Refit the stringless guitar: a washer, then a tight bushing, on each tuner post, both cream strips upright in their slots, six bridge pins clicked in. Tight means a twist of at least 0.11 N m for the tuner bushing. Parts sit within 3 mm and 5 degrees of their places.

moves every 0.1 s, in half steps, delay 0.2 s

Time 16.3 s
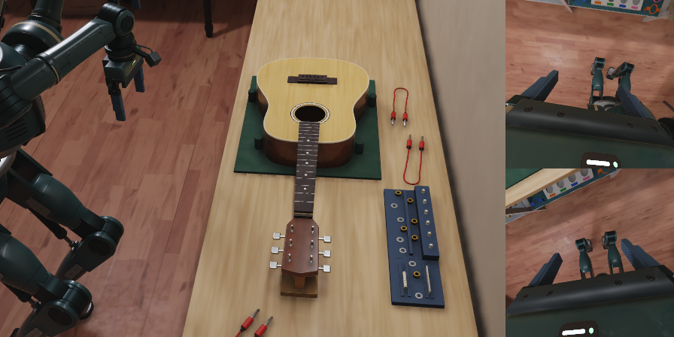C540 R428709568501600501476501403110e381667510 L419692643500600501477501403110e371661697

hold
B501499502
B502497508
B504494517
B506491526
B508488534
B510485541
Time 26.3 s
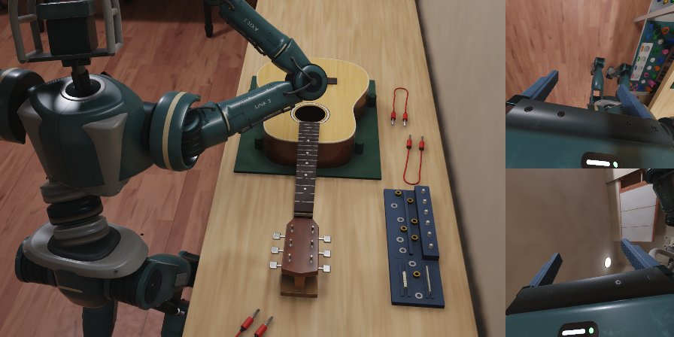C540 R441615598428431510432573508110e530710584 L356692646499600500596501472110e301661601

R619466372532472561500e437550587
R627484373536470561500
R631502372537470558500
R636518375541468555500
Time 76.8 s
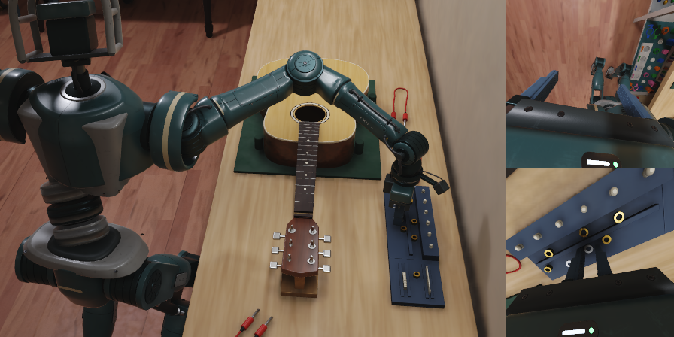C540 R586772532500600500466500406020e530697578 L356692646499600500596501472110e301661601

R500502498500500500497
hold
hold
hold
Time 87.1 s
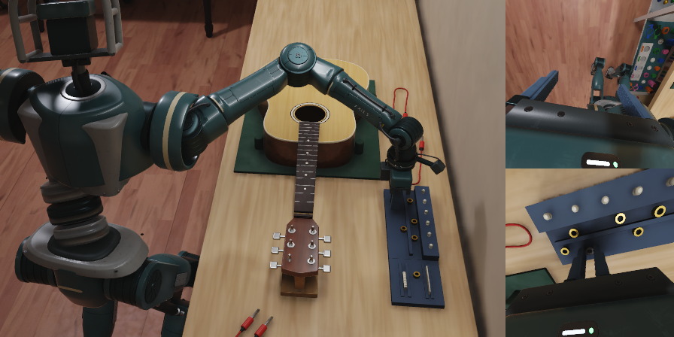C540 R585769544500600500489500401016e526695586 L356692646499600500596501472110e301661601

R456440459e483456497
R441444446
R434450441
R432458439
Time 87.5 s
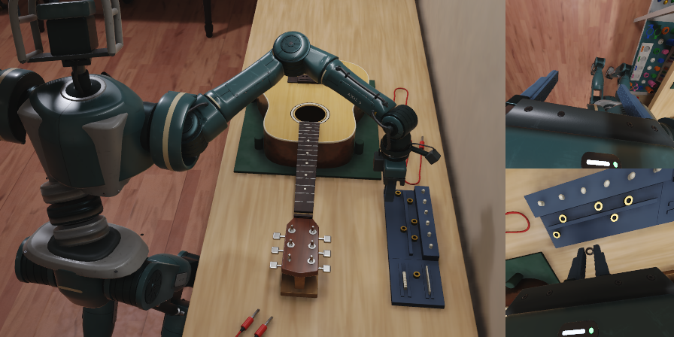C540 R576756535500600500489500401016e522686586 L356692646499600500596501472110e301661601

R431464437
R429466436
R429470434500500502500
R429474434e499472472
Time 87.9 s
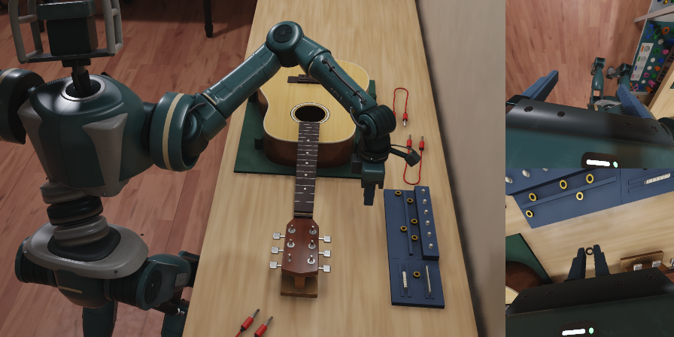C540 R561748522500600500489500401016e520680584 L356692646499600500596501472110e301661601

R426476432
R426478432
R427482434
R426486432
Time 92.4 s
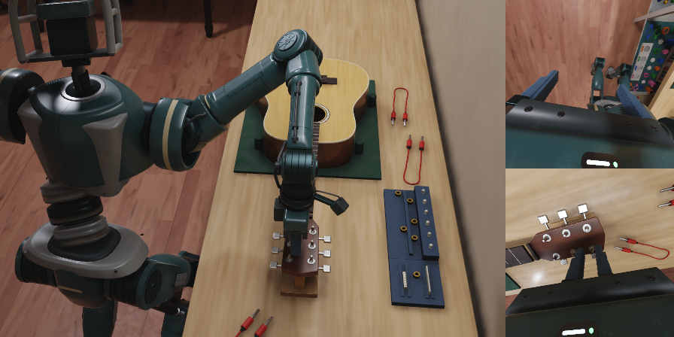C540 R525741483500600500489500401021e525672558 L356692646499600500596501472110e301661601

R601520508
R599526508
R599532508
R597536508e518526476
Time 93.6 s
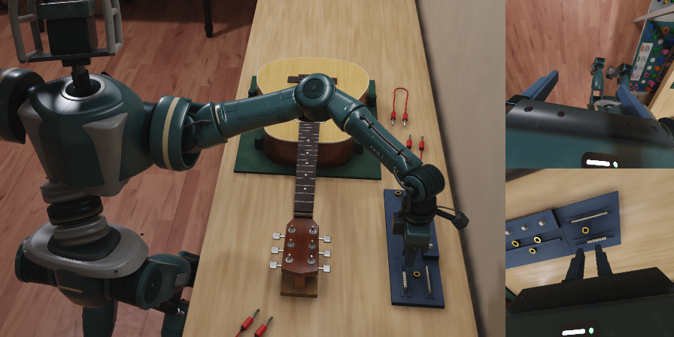C540 R585761488499600500489500401021e536695543 L356692646499600500596501472110e301661601

hold
R500500500
hold
R500502500
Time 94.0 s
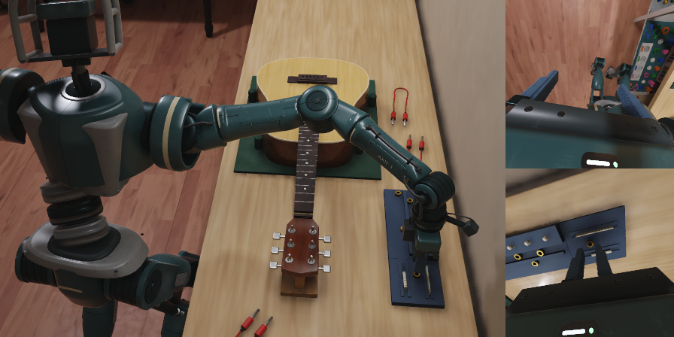C540 R588764488500600500489500401021e536697541 L356692646499600500596501472110e301661601

R502514500
R502528498
R500530498
R500524498
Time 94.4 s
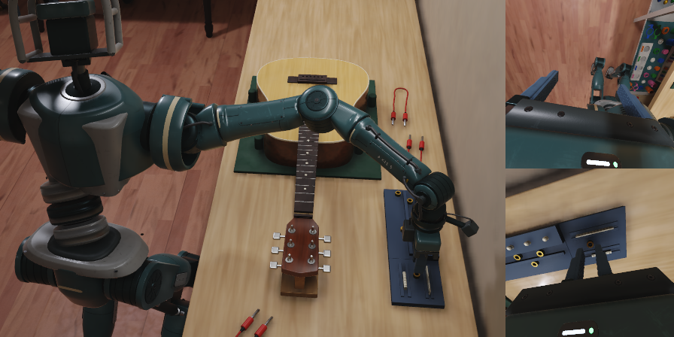C540 R588766488500600500489500401021e537698541 L356692646499600500596501472110e301661601

R500516500
R500510500
R500506500
R500504500
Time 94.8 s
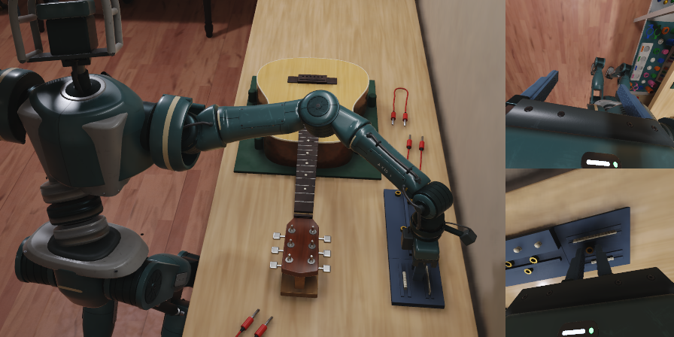C540 R588771488500600500489500401021e537699540 L356692646499600500596501472110e301661601

hold
hold
hold
R500500500500500500479
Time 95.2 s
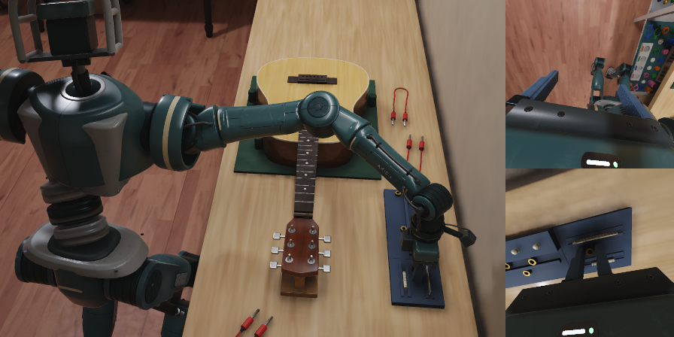C540 R588772488500600500489500401021e537699540 L356692646499600500596501472110e301661601

hold
hold
hold
hold
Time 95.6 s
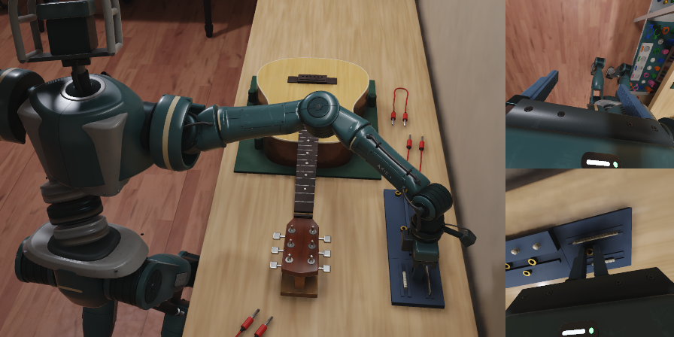C540 R588772488500600500489500401012e537699540 L356692646499600500596501472110e301661601

hold
R500484500
R496466501
R477456506
R455454512500496500500e487448539
R434452518500478500500
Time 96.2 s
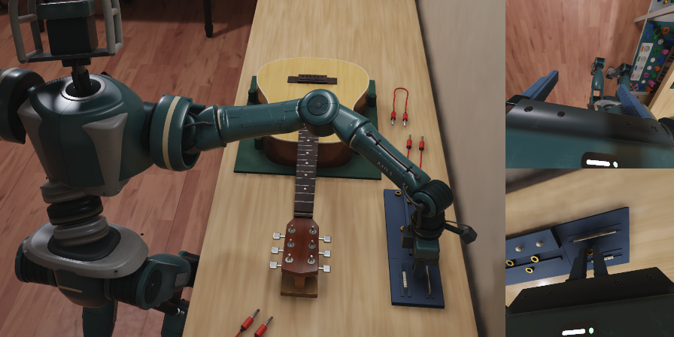C540 R587767488500600500489500401012e536696543 L356692646499600500596501472110e301661601

R420454521500458502500
R413456522500440502500
R411460523500430502500e461432544
R411462523500428502500e454430539
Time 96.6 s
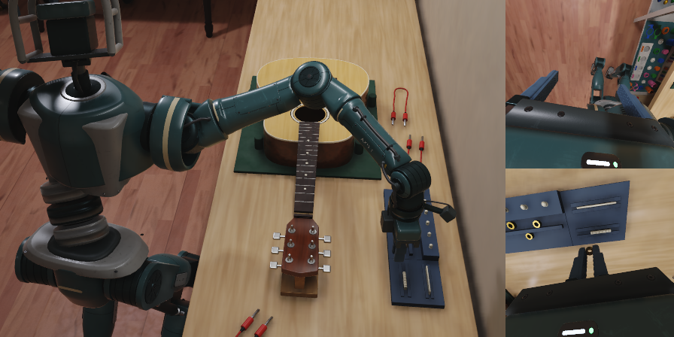C540 R573757492500600500511500401012e531682555 L356692646499600500596501472110e301661601

R411464525500426502500e451434533
R409466525498426502500e447436530
R409470523498426502500
R415474522500432502500
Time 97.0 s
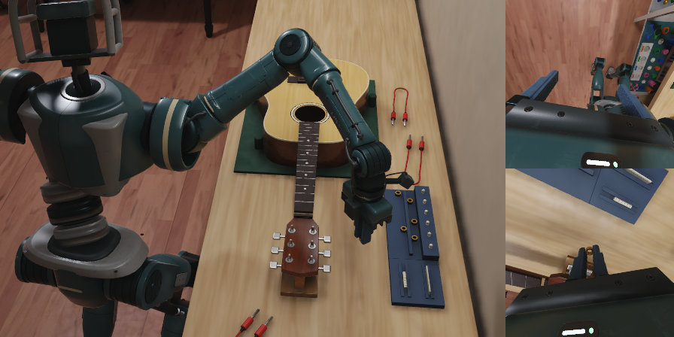C540 R553749498501600500561500421012e520667562 L356692646499600500596501472110e301661601

R422482520500440502500
R442490515500452502500
R463498509500466502500
R482502503500482500500
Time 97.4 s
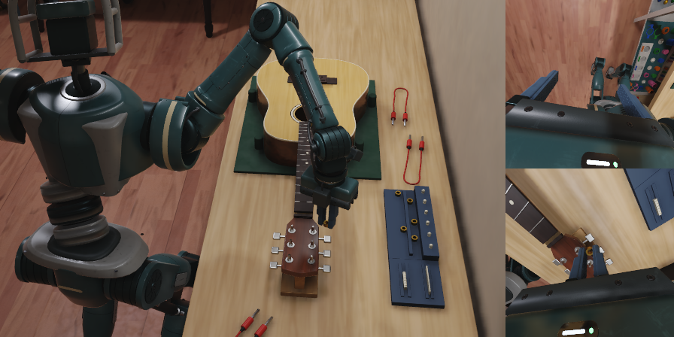C540 R535744502500600500591500458012e509657566 L356692646499600500596501472110e301661601

hold
hold
R500500500
R500502500
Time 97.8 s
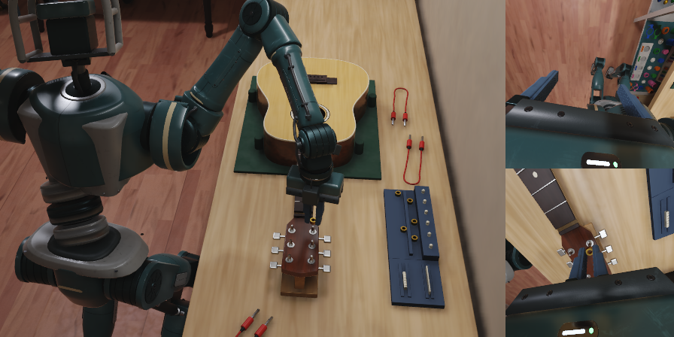C540 R532744503500600500595500469012e507655566 L356692646499600500596501472110e301661601

R500510500
R500518500
R500520500
R500516500
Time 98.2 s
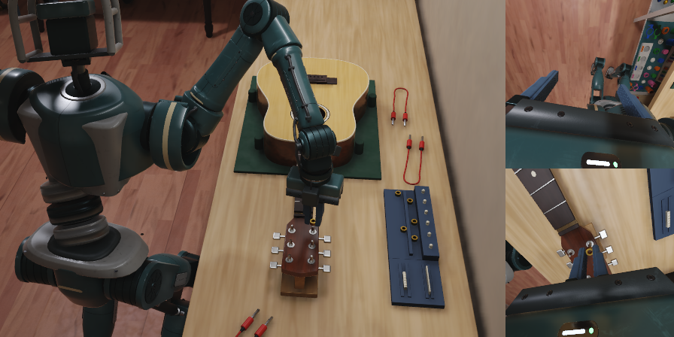C540 R532746503500600500595500469012e507655565 L356692646499600500596501472110e301661601

R500512502
R500510500
R500510500
R500508500
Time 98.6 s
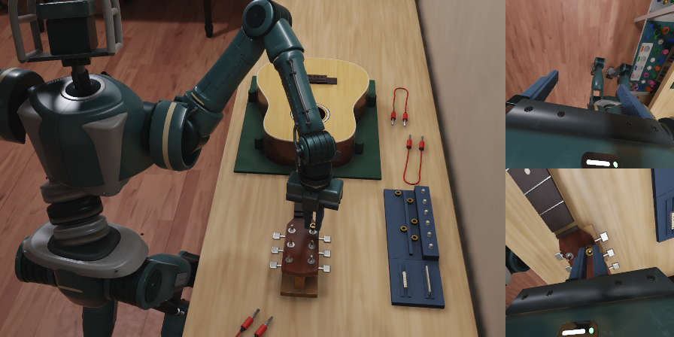C540 R532749503500600500595500469012e509656564 L356692646499600500596501472110e301661601

R500506500
R500504500
R500502500
hold
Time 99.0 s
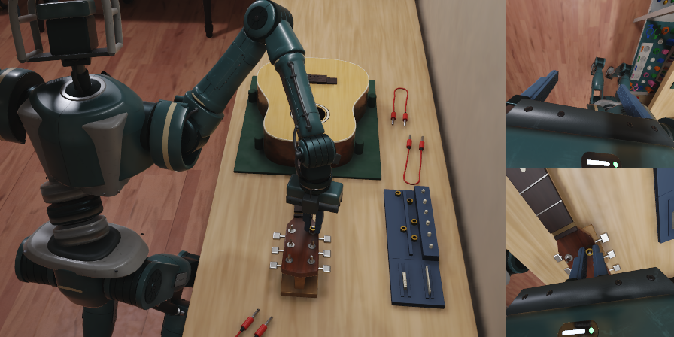C540 R532750503500600500595500469012e509656564 L356692646499600500596501472110e301661601

hold
R500502500500546502500
R500502500500590500500e527534527
R500502500500606500500
R500502500500610500500
R502502500500610500500e529542525
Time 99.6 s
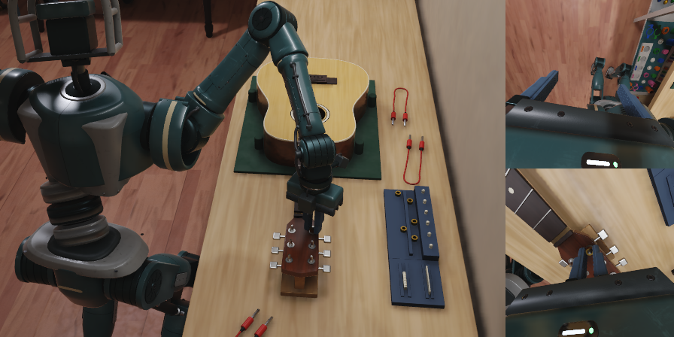C540 R532750503500600500573500432012e514662568 L356692646499600500596501472110e301661601

R502502500500610500500
R502502500500608500500
R502502500500608500500
R502502500500608500500
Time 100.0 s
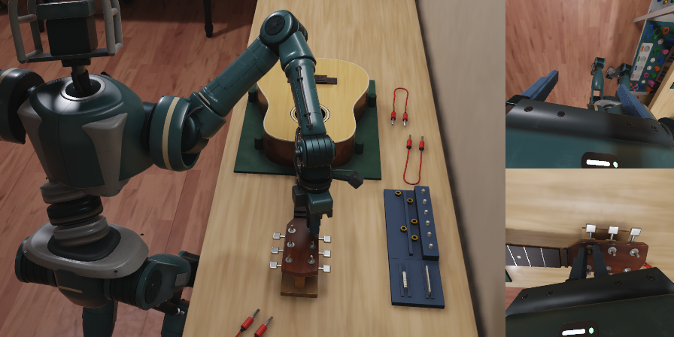C540 R532750503500600500500500400012e520672574 L356692646499600500596501472110e301661601

R502502500500608500500e518534511
R502502500500608498500
R502502500500608498500
R502502500500608500500
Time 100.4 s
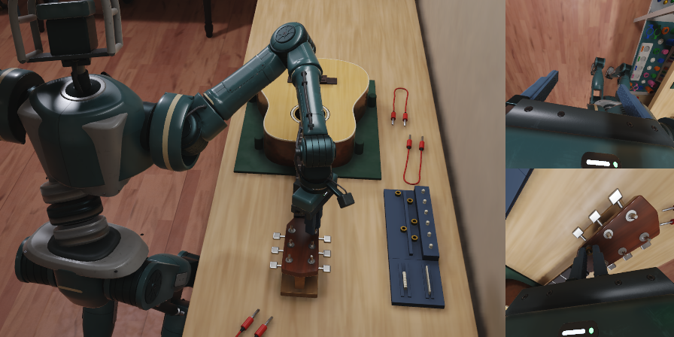C540 R532750503500600500427500432012e524680576 L356692646499600500596501472110e301661601

R502502500500608500500
R502502500500608498500
R502502500500608498500
R502502500500608500500
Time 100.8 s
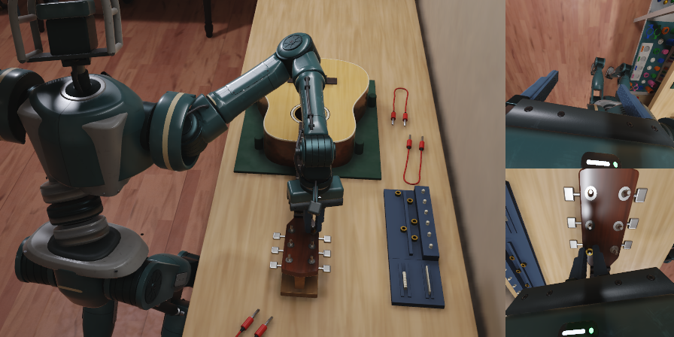C540 R532750503500600500400500507012e527687578 L356692646499600500596501472110e301661601

R502502500500608500500e507522503
R500502500500608498500
R500502500500608498500
R500502500500608500500
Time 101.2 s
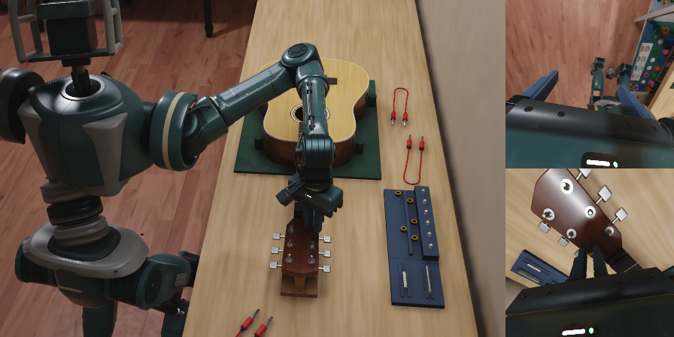C540 R532750503500600500437500578012e529693578 L356692646499600500596501472110e301661601

R500502500500608500500
R500502500500608500500
R500502500500608500500
R500502500500608500500
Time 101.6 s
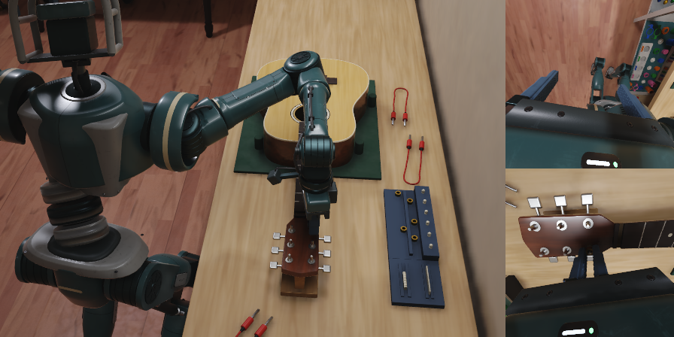C540 R532750503500600500513500599012e531699578 L356692646499600500596501472110e301661601

R500502500500602500500
R500502500500564500500
hold
hold
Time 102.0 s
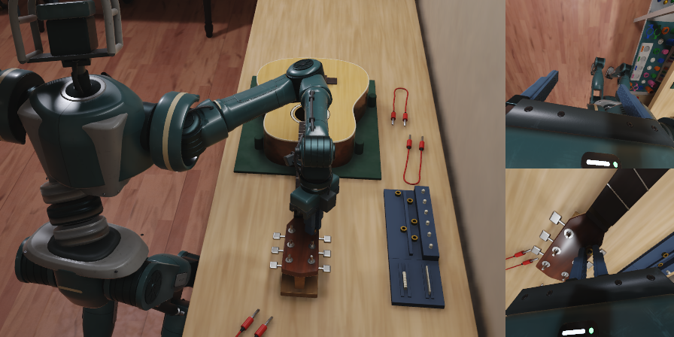C540 R532750503500600500578500563012e532703578 L356692646499600500596501472110e301661601

R500500500500500500500
hold
R500502500500500500510
R500502500500500500507
hold
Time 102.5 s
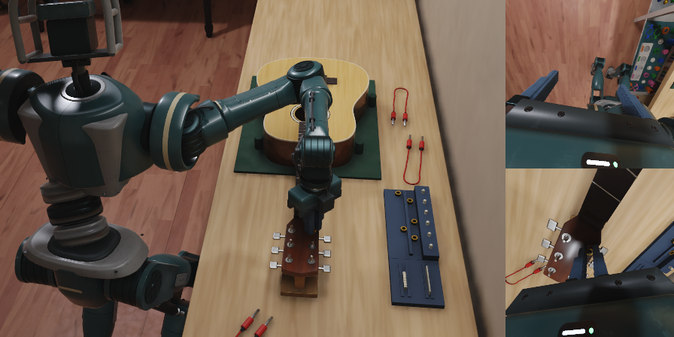C540 R532750503500600500580500560013e532703578 L356692646499600500596501472110e301661601

hold
R500498500500492500500
R500498500500456500500
R500500502500418500500
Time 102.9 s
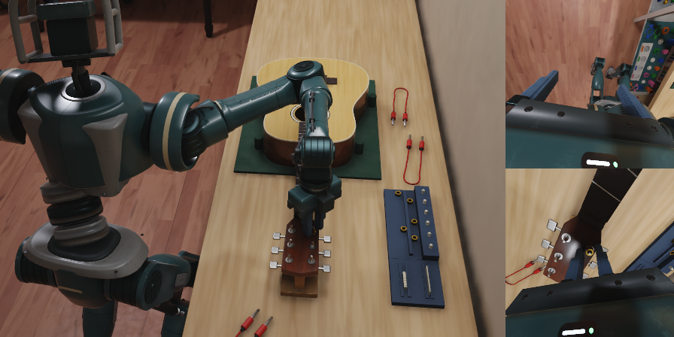C540 R532751503500600500580500560020e532702578 L356692646499600500596501472110e301661601

R500500500500402500500
R500500500500398500500e494474501
R502500500500398500500
R500500500498398500500
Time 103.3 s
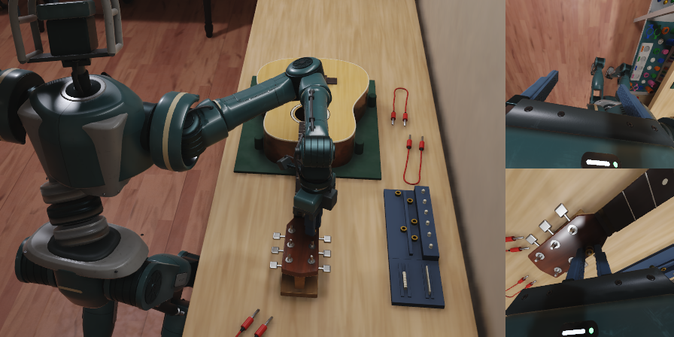C540 R532750503500600500532500595019e531698578 L356692646499600500596501472110e301661601

R500500500498398500500
R500500500500398500500
R500500500500398500500
R500500500500398502500
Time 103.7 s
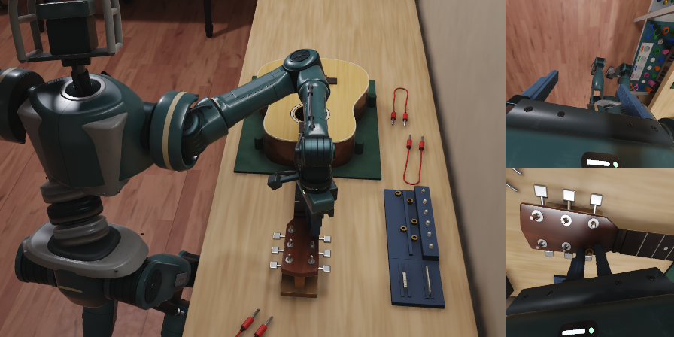C540 R532750503500600500457500590019e529694579 L356692646499600500596501472110e301661601

R500500500500398502500
R500500500500398500500e489468496
R500500500500398500500
R500500500500400500500
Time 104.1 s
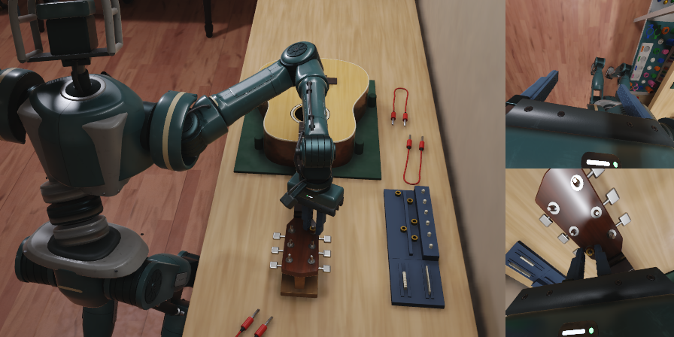C540 R532750503500600500406500534019e528688578 L356692646499600500596501472110e301661601

R500500500500400500500
R500500500500398500500
R500500500498398500500e483466495
R500500500498398500500
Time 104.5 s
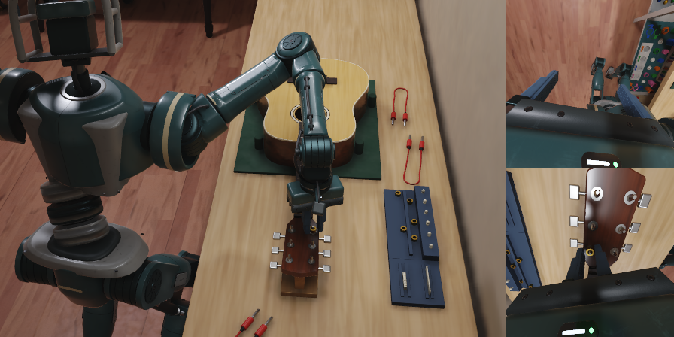C540 R532750503500600500405500468019e526683577 L356692646499600500596501472110e301661601

R500500500500398502500
R500500500500398502500
R500500500500398500500e479460486
R498500500500400500500
